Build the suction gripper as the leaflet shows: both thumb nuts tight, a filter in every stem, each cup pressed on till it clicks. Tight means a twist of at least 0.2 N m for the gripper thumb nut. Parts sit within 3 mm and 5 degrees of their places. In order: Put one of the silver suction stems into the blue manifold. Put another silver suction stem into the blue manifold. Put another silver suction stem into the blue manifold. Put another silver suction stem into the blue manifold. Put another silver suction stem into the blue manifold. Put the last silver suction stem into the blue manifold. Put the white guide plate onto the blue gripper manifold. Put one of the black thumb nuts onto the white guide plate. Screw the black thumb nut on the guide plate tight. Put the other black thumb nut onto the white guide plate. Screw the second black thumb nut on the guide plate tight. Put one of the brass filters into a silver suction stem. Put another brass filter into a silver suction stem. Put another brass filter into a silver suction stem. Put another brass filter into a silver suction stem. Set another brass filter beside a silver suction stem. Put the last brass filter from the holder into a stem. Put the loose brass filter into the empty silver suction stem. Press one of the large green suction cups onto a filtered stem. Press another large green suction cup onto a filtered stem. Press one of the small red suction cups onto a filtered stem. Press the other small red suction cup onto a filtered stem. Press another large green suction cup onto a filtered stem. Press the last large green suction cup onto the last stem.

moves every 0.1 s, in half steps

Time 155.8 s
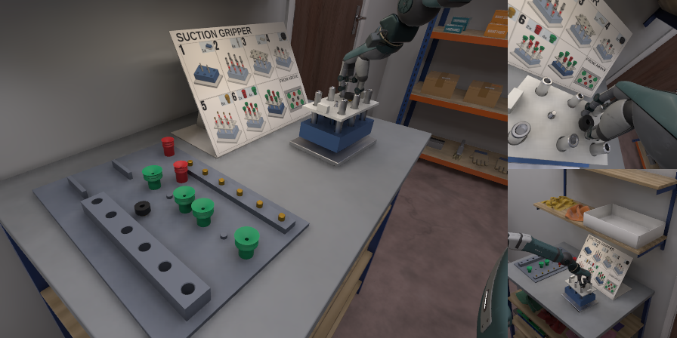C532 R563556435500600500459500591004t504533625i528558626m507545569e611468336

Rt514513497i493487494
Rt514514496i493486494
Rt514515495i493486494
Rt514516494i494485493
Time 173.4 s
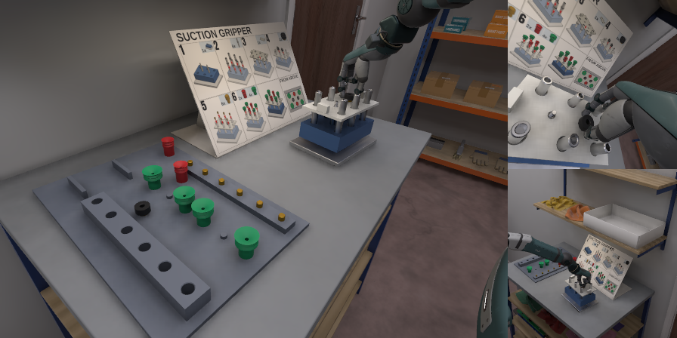C532 R563557435500600500459500591005t506532625i526559626m507545569e611468336

Rt514514495i494486494
Rt514515495i494485494
Rt513517494i495484494
Ri496484494
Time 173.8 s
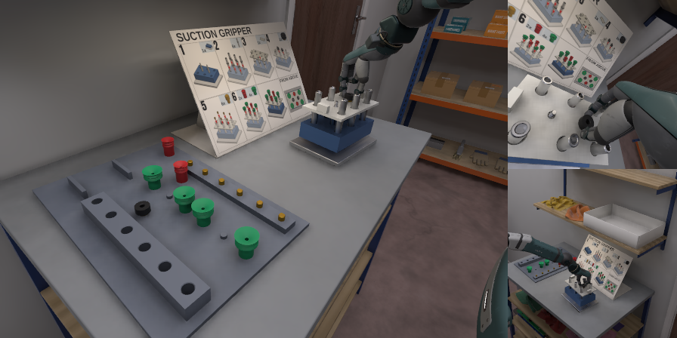C532 R563557435500600500459500591010t512529625i520562626m507545569e611468336

hold
Rt504500500i498501500
Rt502497500i499504500
Rt502497500i500505500
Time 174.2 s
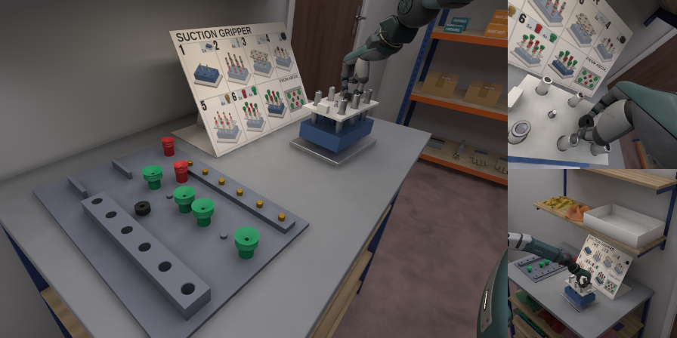C532 R563557435500600500459500591013t517527625i515564626m507545569e611468336

Rt497498499i503503499
Rt490500500i509500500
Rt485504500i514496500
Rt485507500i513494500
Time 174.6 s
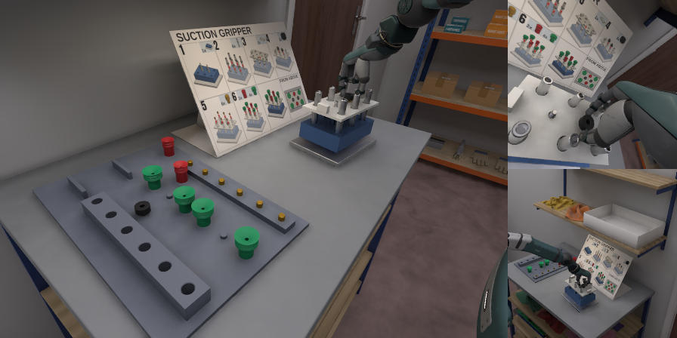C532 R563557435500600500459500591015t509526625i524566626m507545569e611468336

Rt493509499i506492499
Rt504513499i498488498
Rt511516498i492484496
Rt515511499
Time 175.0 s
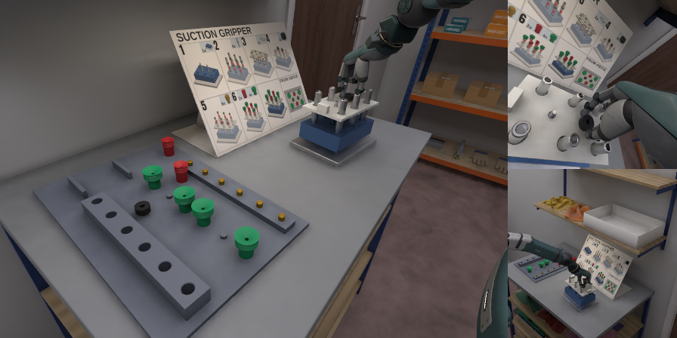C532 R563557435500600500459500591003t503534625i529558625m507545569e611468336

Ri493487495
Rt514511497
Ri493487494
Rt514514495
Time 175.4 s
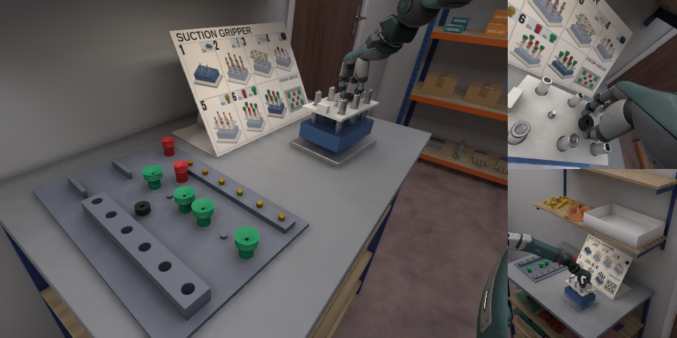C532 R563557435500600500459500591006t506531625i526559626m507545569e611468336

Rt514515495i493486493
hold
Rt512518494i496484494
hold
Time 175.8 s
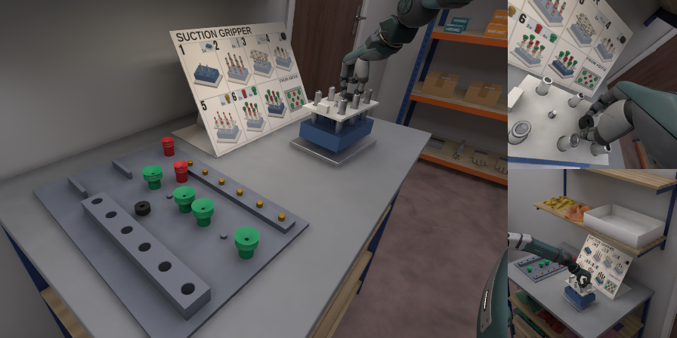C532 R563557435500600500459500591010t512528625i518563626m507545569e611468336

Rt506501499i497500500
Rt504499499i498502500
Rt504497500i499504500
R500500500t500498500i500503500
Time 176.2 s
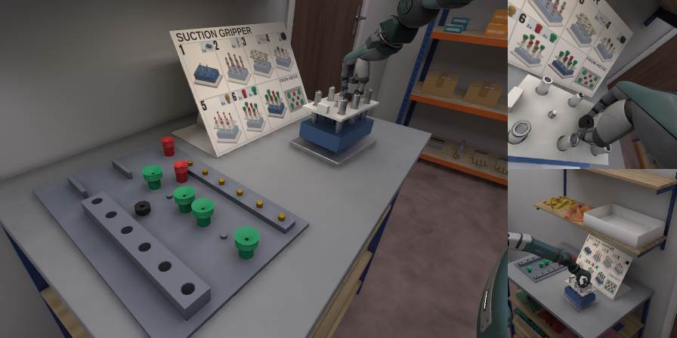C532 R563557435500600500459500591015t517526625i515565626m507545569e611468336

Rt493499500i506501500
Rt486503500i512498500
Rt485506500i515494500
Rt490508499i510493499
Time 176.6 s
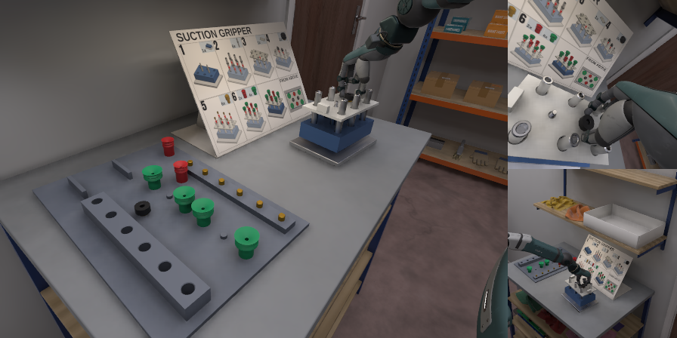C532 R563557435500600500459500591013t505527625i526565626m507545569e611468336

Rt500511499i502490498
Rt508515498i494485496
Rt512516498i491483495
Rt514511499i492486496
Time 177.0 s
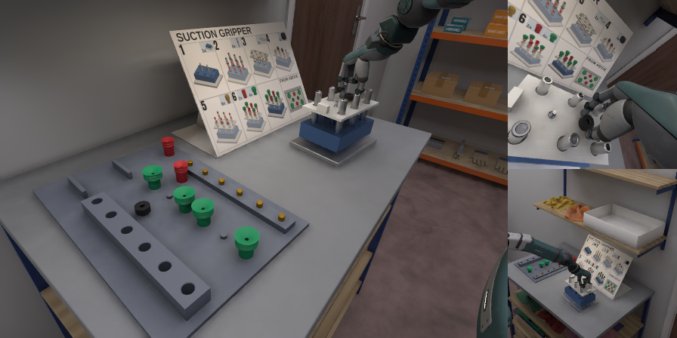C532 R563557435500600500459500591003t503534625i529558626m507545569e611468336

Rt514511498i493487495
Rt514512497i494487494
Rt514513496i494486493
Rt514515495i493485493
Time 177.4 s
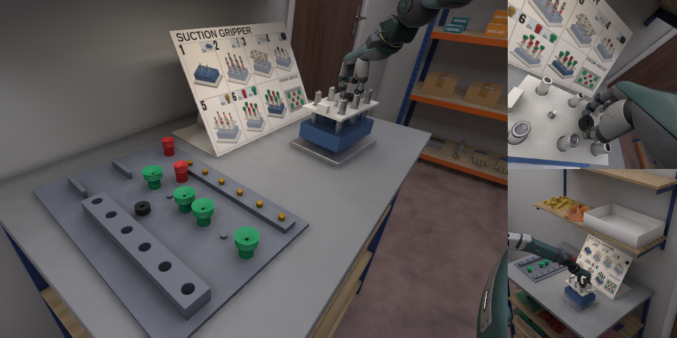C532 R563557435500600500459500591006t506531625i526560626m507545569e611468336

Rt514516495
Rt513517494i494484494
Rt512519494
hold
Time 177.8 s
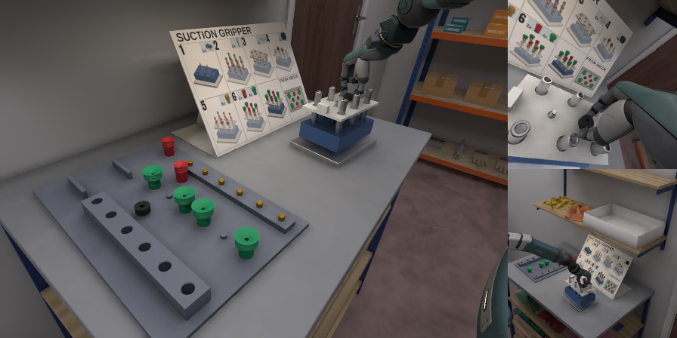C532 R563557435500600500459500591011t514528625i516563626m507545569e611468336

Rt504500500i499501500
Rt503497500i499504500
Rt501496499
Rt497498499i504502499
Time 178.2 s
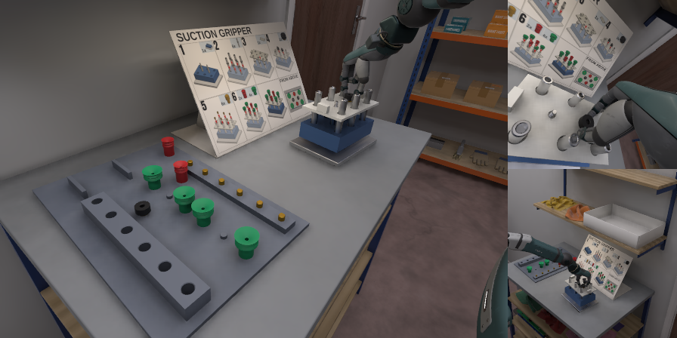C532 R563557435500600500459500591015t517525625i515566626m507545569e611468336

Rt489501500i510499500
Rt485505500i515495500
Rt486507500i513494500
Rt495509500i505491499
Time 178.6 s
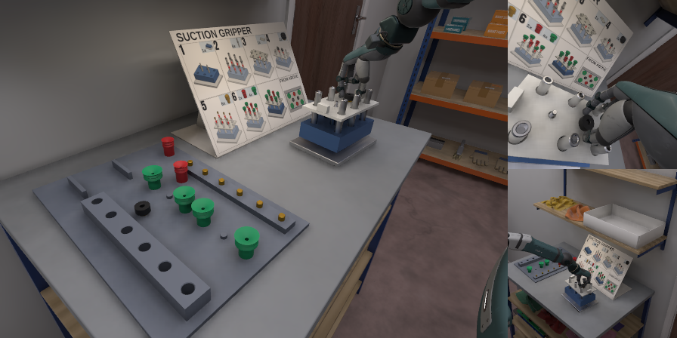C532 R563557435500600500459500591011t503528625i529563626m507545569e611468336

Rt505513499i496487497
Rt512517498i492483495
Rt514511498i492487495
Rt514510498
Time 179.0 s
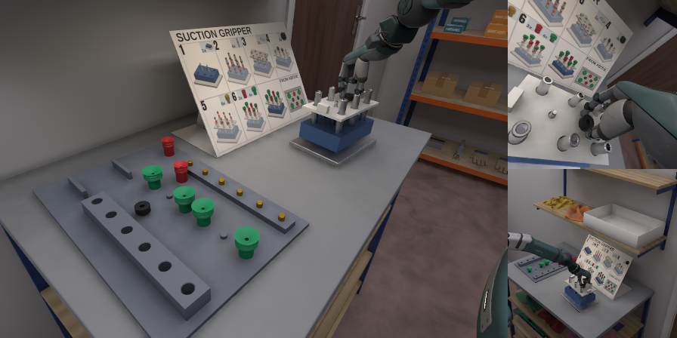C532 R563557435500600500459500591002t503534625i529558626m507545569e611468336

Rt514511497
Rt513513496i493486494
Rt513514496
Rt513516495i494485494
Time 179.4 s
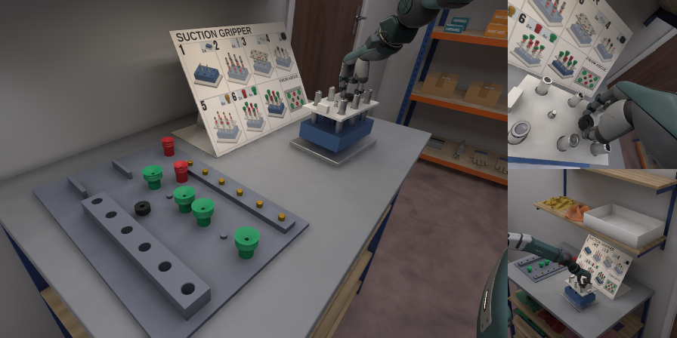C532 R563557435500600500459500591008t509530625i524561626m507545569e611468336

Rt512517494i495484493
Rt511518494
Ri498483494
Rt503500499i498500500
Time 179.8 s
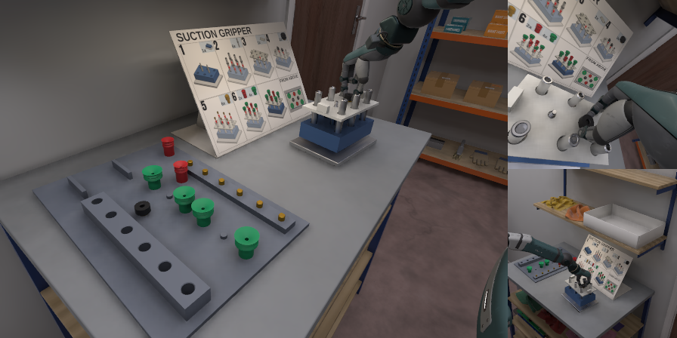C532 R563557435500600500459500591010t516528625i516563626m507545569e611468336

Rt502498499i499503500
Rt502496500i499504500
Rt498497500i501503500
Rt491499500i507501500
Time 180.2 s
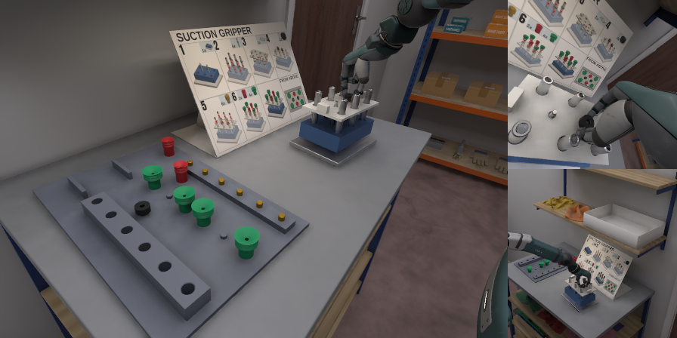C532 R563557435500600500459500591016t518525625i515566626m507545569e611468336

Rt485503500i513497500
Rt484507500i514494500
Rt491509499i508492499
Rt502512499i500489498
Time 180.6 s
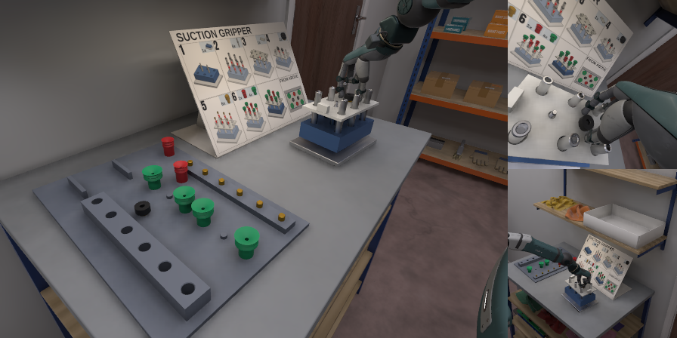C532 R563557435500600500459500591008t501530625i530562626m507545569e611468336

Rt510515498i493485496
Rt513515497i492484494
Rt514510499i493487496
Rt514510498i494487495
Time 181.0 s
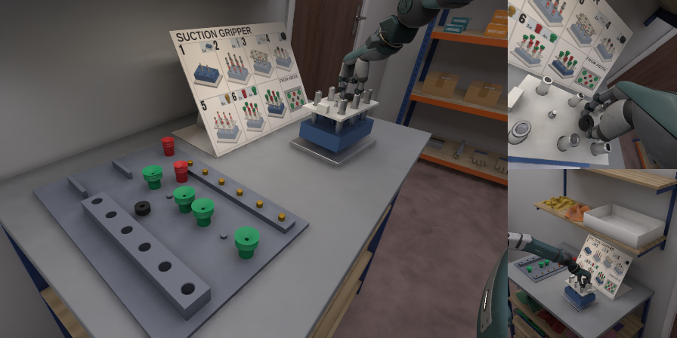C532 R563557435500600500459500591002t504534624i528558626m507545569e611468336

Rt514511497i493487494
Rt514513496i493486493
Rt514514495i493486493
Rt514515495i494485494
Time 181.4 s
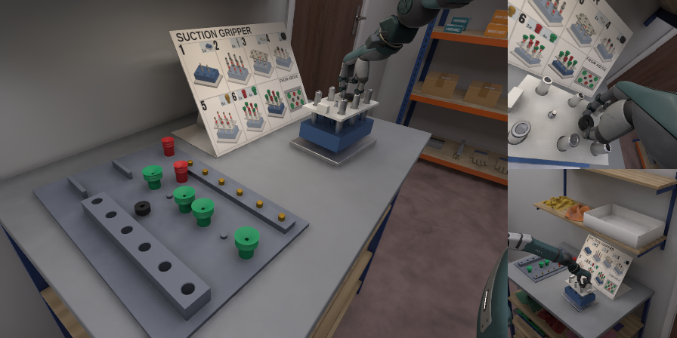C532 R563557435500600500459500591007t508531625i524561626m507545569e611468336

Rt513517494i495484494
hold
Rt510519494
Rt504499500i497502500
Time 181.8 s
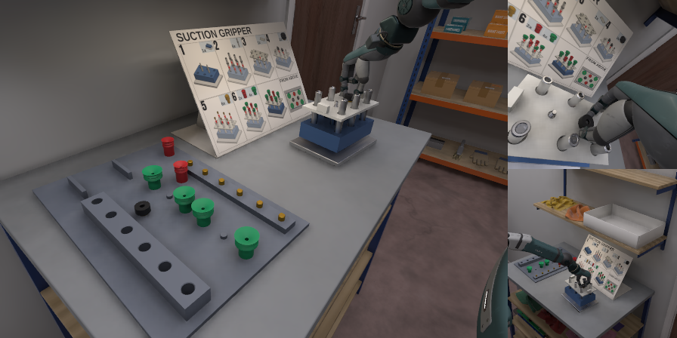C532 R563557435500600500459500591010t515528625i517563626m507545569e611468336

Rt504496500i498505500
Rt501496500
Rt495498499i505502499
Rt487502500i511498500
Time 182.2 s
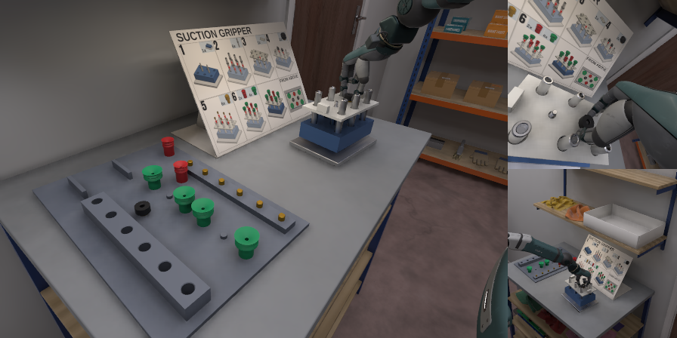C532 R563557435500600500459500591016t516525625i516567626m507545569e611468336

Rt484506500i514495500
Rt488508500i511493500
Rt497510500i503491499
Rt507514498i495486496
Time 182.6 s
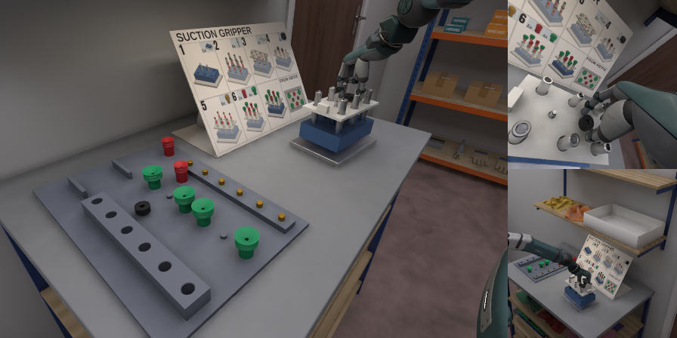C532 R563557435500600500459500591006t501532625i530560625m507545569e611468336

Rt512516497i492484495
Rt514511498i493487495
R500500500t514510498
Ri493487495
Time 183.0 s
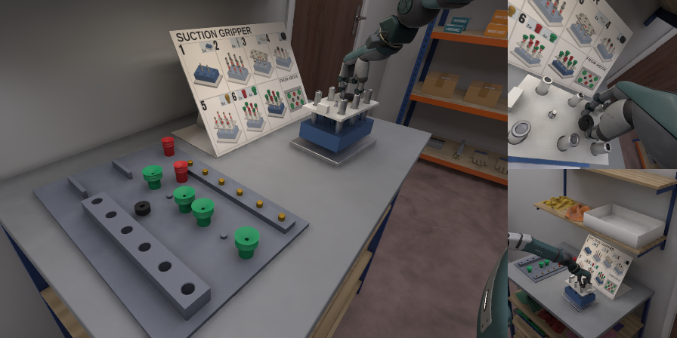C532 R563557435500600500459500591004t504533625i528559626m507545569e611468336

Rt514512496i493487494
Rt514514496i493486494
Rt514516495i494485494
Ri495484494
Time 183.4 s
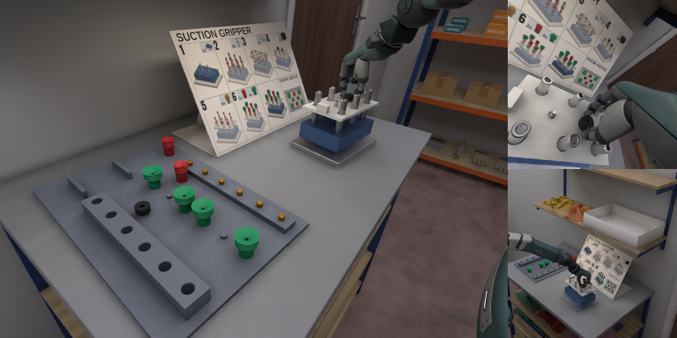C532 R563557435500600500459500591009t509529625i522561626m507545569e611468336

Rt512518494
hold
Rt505501499i497501500
Rt505498499i498504499
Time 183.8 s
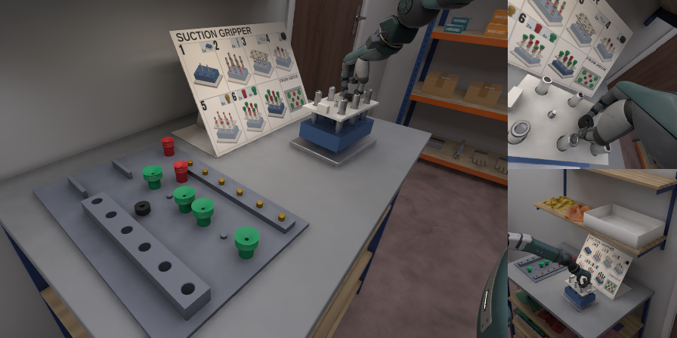C532 R563557435500600500459500591011t514527625i517563626m507545569e611468336

Rt503497499i498505499
Rt498498499i502503499
Rt490500500i509500500
Rt485504500i514496500
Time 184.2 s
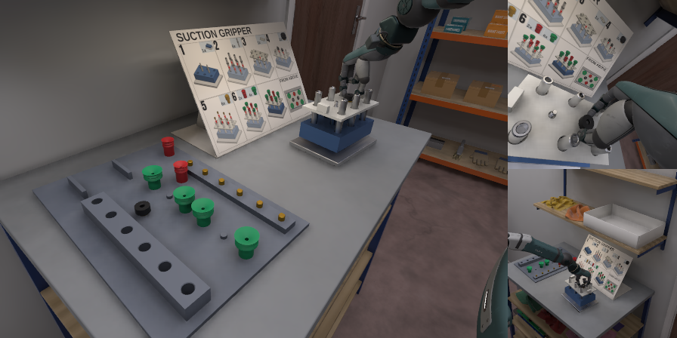C532 R563557435500600500459500591016t514525624i518567625m507545569e611468336

Rt486507500i514493500
Rt493509500i506492500
Rt503513499i498488498
Rt511516498i492484495
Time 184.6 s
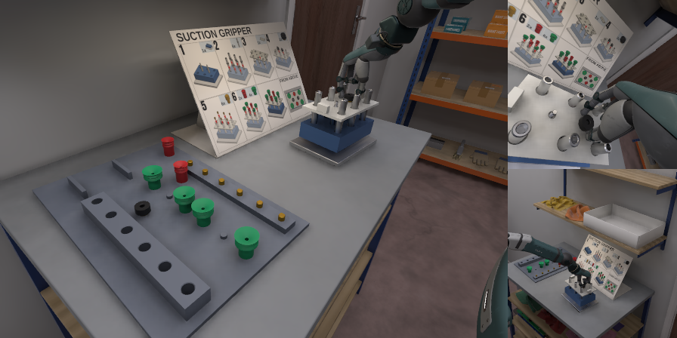C532 R563557435500600500459500591004t502533624i530559625m507545569e611468336

Rt515512499
hold
Rt513512498i493487495
Rt514513496
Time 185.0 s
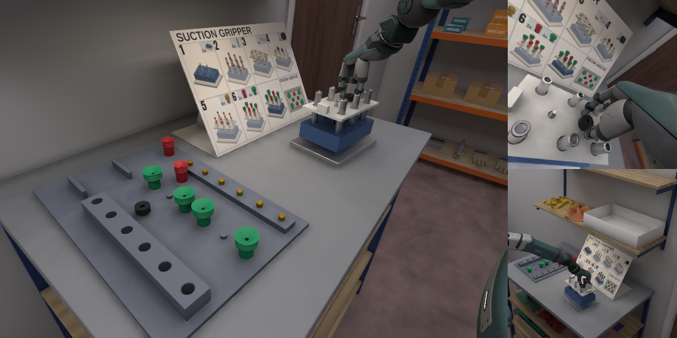C532 R563557435500600500459500591005t505532625i528559626m507545569e611468336

Ri493486494
Rt514515495i493485494
Rt514516494
Rt513518494i495484494
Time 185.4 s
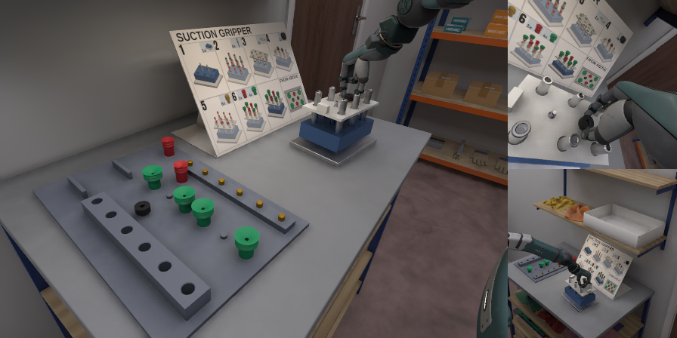C532 R563557435500600500459500591010t510529625i520562626m507545569e611468336

hold
Rt505501500i497500500
Rt504499500i499502500
Rt503497499i499504499
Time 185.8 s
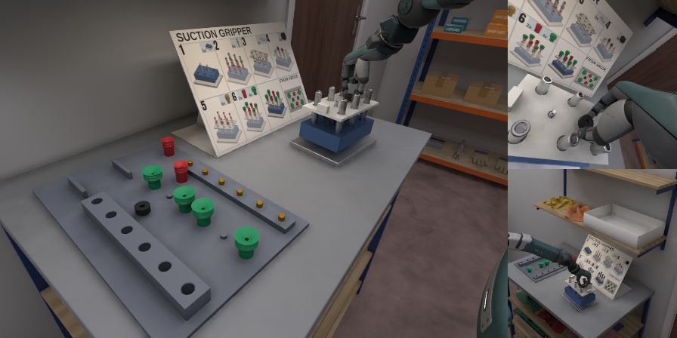C532 R563557435500600500459500591013t515527625i515565626m507545569e611468336

Rt501497499i501503499
Rt493499499i506501499
Rt486503500i512498500
Rt484507500i514494500
